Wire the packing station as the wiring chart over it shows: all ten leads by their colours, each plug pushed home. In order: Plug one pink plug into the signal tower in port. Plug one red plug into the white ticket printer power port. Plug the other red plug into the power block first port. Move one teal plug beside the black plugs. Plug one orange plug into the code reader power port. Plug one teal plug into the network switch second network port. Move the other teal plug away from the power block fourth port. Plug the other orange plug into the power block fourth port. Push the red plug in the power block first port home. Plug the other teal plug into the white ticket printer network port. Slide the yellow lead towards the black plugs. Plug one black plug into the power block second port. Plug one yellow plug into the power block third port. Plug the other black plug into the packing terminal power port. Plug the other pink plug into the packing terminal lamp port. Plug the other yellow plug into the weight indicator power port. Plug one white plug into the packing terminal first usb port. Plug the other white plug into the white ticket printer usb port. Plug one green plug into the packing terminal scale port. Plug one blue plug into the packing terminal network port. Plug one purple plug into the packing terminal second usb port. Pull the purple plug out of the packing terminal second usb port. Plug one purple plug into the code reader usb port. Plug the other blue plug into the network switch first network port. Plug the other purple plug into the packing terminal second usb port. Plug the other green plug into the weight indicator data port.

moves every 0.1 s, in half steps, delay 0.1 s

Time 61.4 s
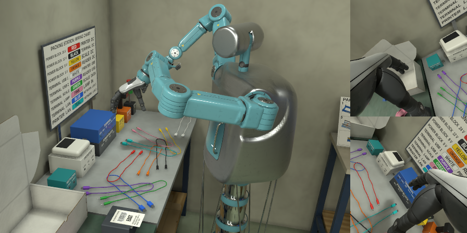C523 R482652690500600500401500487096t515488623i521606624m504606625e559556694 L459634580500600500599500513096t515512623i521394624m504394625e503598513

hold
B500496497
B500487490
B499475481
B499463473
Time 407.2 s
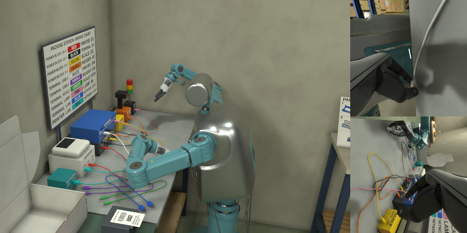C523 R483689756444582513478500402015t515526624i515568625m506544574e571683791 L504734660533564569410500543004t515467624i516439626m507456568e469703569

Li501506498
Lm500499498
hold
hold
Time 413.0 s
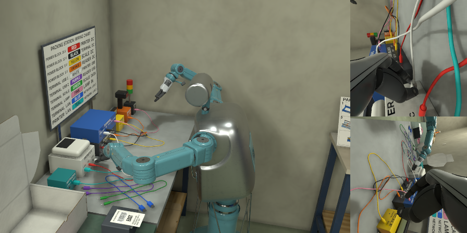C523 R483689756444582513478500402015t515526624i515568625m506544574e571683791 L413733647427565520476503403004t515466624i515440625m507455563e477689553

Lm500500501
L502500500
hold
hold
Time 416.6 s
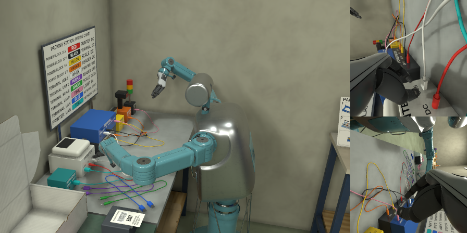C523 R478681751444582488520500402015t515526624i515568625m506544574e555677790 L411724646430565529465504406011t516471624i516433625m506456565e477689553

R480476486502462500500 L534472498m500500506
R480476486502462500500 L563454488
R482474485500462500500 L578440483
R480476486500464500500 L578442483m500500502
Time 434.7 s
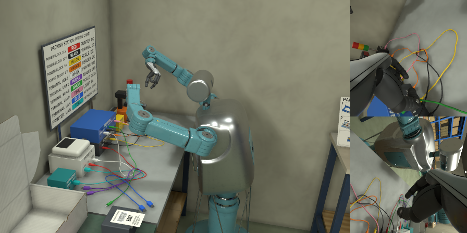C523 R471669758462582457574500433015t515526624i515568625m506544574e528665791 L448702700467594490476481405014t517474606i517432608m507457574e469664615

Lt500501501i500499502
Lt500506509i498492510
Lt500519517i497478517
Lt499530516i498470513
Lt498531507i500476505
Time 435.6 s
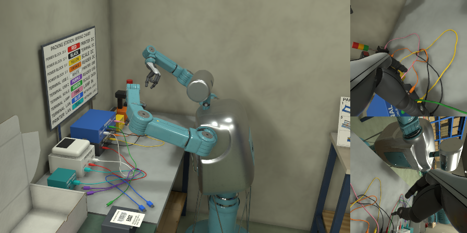C523 R471669758462582457574500433015t515526624i515568625m506544574e528664791 L448702700467594490475481405068t516510623i515398625m507457574e469664615

L500486500t500492501i500503500
L500472500t500486501i500508500
L500464500t500484501i500510500
L500468500t499486500
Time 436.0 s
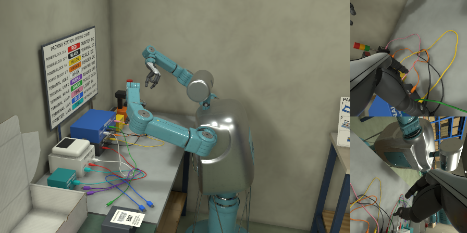C523 R471669758462582457574500433015t515526624i515568625m506544574e528664791 L448699700467594490475481405059t516504624i515403626m507457574e469663615

L500480500t499486500i500508499
Lt500486500i500511500
Lt500487500i500512500
Lt500490500i500512500
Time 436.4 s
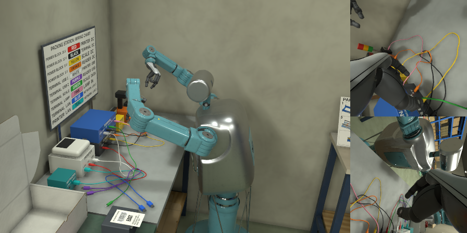C523 R471669758462582457574500433015t515526624i515568625m506544574e528664791 L448695700467594490475481405035t515486624i515415625m507457574e470661616

Lt500493500i500512500
Lt501496499i501507499m500500499 B500500508
Lt500503500i500501500m500499500 B499499525
Lt500499500i500502500 B499499542
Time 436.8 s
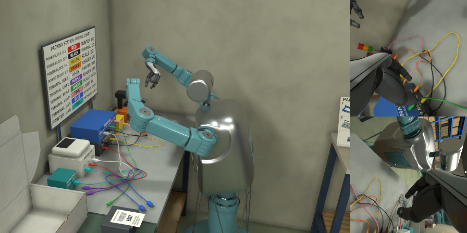C523 R471669758462582457575500434015t515526624i515568625m506544574e527664791 L448695700467594489476481405018t515476624i516430625m507457574e470661615

Lt501487498i501514497m500500499 B499498551
Lt500500501i500501500m499500500 B499498549
L500500502t500497499i500504499 B499499539
Lt499505501i499494502m500500501 B499500521
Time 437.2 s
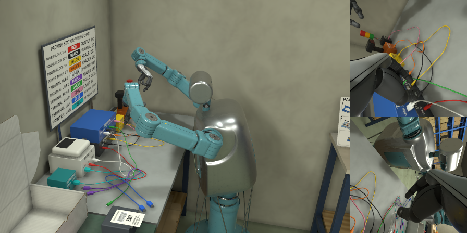C523 R460669741468582452583500445015t515526624i515568625m506544574e510664782 L445695681469594485490481402008t516470623i516437624m506457574e479661601

Li499497501
hold
hold
hold
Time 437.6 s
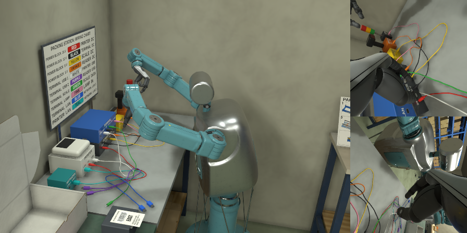C523 R457669737470582451585500448015t515526624i515568625m506544574e506664780 L445695676470594484493481402016t515475624i515432626m506457574e481661597

hold
hold
L502502492500494502500
L505504480502488502500
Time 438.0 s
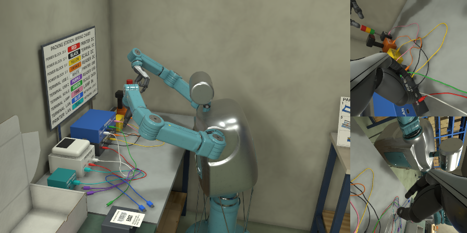C523 R457669737470582451585500448015t515526624i515568625m506544574e507664780 L445695676470594484493481402016t515475624i515432626m506456574e482661596

L513504460502478504500
L520506445502470506500
L524506437502466508500
L526506435502464508500
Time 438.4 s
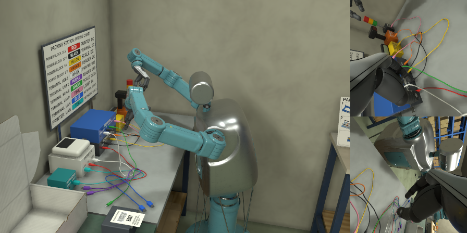C523 R457669737470582451585500448015t515526624i515568625m506544574e506665780 L447696668469593480508482402016t515475624i515432626m506456574e484660588

L524506433502464508500e534482439
L524506433500464508500
L524508433498462508500
L524508433498462508500
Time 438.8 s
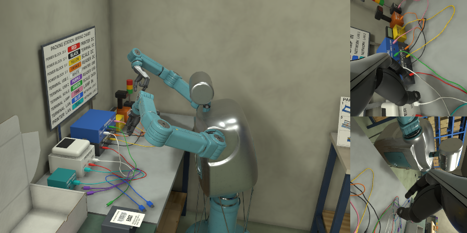C523 R457669737470582451585500448015t515526624i515568625m506544574e506665780 L452697654469591474535485407016t515475624i515432626m506456574e490657574

L524506433498462508500
L524506433498464506500
L524508433496464506500
L524508433496462508500e529492471
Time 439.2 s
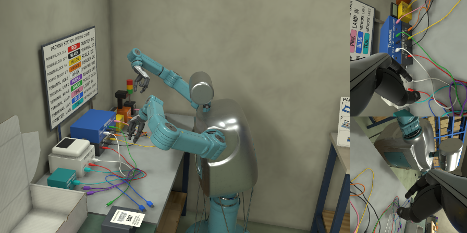C523 R457669737470582451585500448015t515526624i515568625m506544574e506665780 L457698639472589465559487421016t515475624i515432626m506456574e497656565

L524506433496462508500e529492473
L524506433494462506500e527492475
L522508433494462506500
L522508435494462506500
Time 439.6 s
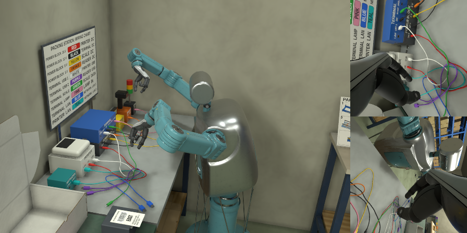C523 R457669737470582451585500448015t515526624i515568625m506544574e507664780 L463700624478587456580490440016t515475624i515432626m506456574e503655559

L522508433494462506500
L524506433492462504500
L522506433492462504500
L522508433492462504500
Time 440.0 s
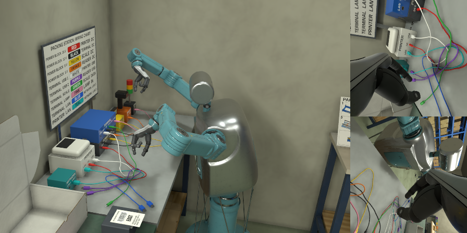C523 R457669737470582451585500448015t515526624i515568625m506544574e507664780 L468701610488584448593492465016t515475624i515432626m506456574e508656554

L522508433492462504500e519504483
L520508433490462504500e517504483
L520510435490464504500e516508487
L520518437490462502500e510512488
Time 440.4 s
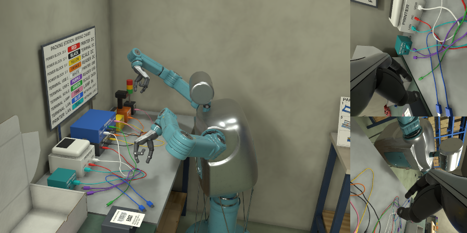C523 R457669737470582451585500448015t515526624i515568625m506544574e507664780 L473703595500581441600494493016t515475624i515432626m506456574e512657550

L516530443490462500500e504506494
L512542452490462500500e498498500
L511552458490462502500e490496506
L511558460490462502500e484498511
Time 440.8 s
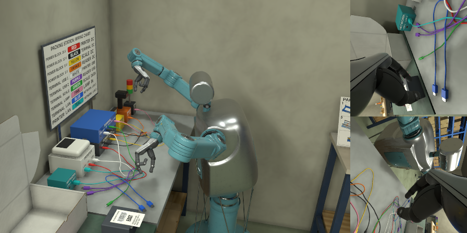C523 R457669737470582451585500448015t515526624i515568625m506544574e507664780 L477710582518577438597496524016t515475624i515432626m506456574e512659549

L511560460492462500500e480504515
L511562462492462498500e476510513
L509562464492466498500e476514511
L507558468494472498500e478522509
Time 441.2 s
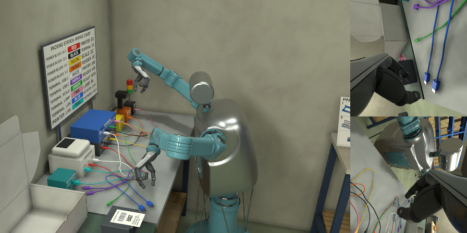C523 R457669737470582451585500448015t515526624i515568625m506544574e507664780 L480722574533573441588498547016t515475624i515432626m506456574e509660551

L505546478496480500500e484522503
L504532488498488500500e488518502
L502518496e492510504
hold
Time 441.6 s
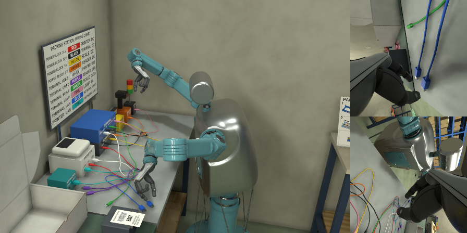C523 R457669737470582451585500448015t515526624i515568625m506544574e506665780 L482731569543571444579500561016t515475624i515432626m506456574e506664552

hold
hold
L496516500500500500500
L496530502
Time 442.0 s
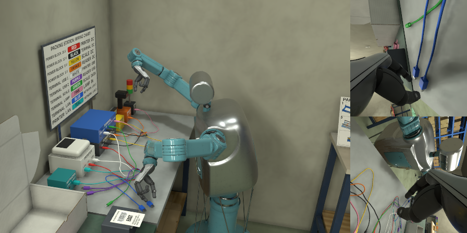C523 R457669737470582451585500448015t515526624i515568625m506544574e507664780 L482732569543571444579500561016t515475624i515432626m506456574e505664552

L498532502
L500526500
L500516500
L500508500
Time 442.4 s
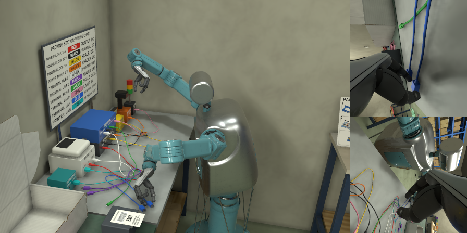C523 R457669737470582451585500448015t515526624i515568625m506544574e507664780 L481738570543571444579500561016t515475624i515432626m506456574e502667553

hold
hold
Lt500494500i500506500
hold
Li500506500
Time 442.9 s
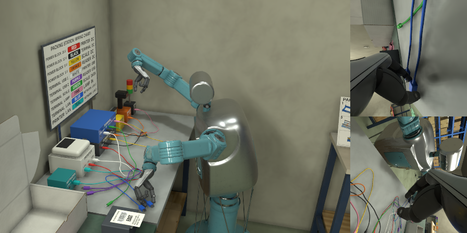C523 R457669737470582451585500448015t515526624i515568625m506544574e507664780 L481739570543571444579500561015t515474624i515432626m506457574e502667553

Lt501495500i501507500
Lt501496500i501507500
Lt500496500i501508499
Lt500497499i501506498
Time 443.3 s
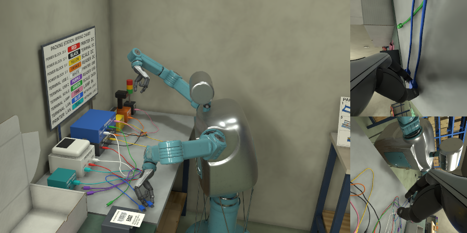C523 R457669737470582451585500448015t515526624i515568625m506544574e507664780 L481739570543571444579500561006t515468625i515439626m506456574e502667553

Lt501492497i502510496m500500498
Lt501487496i502514495m500500497
Lt501486495m500500497
L500498500m500500497
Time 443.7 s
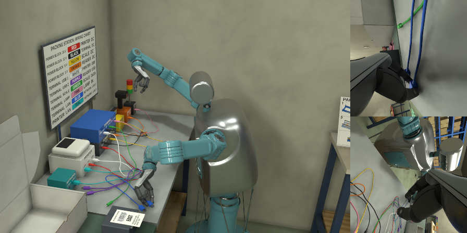C523 R457669737470582451585500448015t515526624i515568625m506544574e507664780 L481739570543571444579500561004t515468624i516441626m506456572e502667553

L500492500m500500497
L500478500t501489497i502512496m500500497
L500462500t501494499i501508498m500500497
L500464500t501495499i501507498m500500497
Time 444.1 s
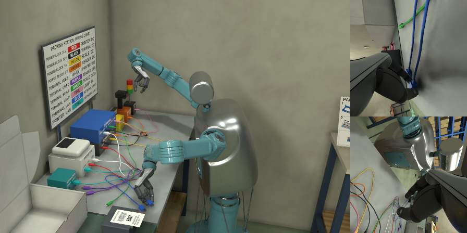C523 R457669737470582451585500448015t515526624i515568625m506544574e507664780 L481737570543571444579500561004t515467624i516440626m507456569e503667553

L500480500m500500497
Lt501493498i501506498m500500497
hold
hold
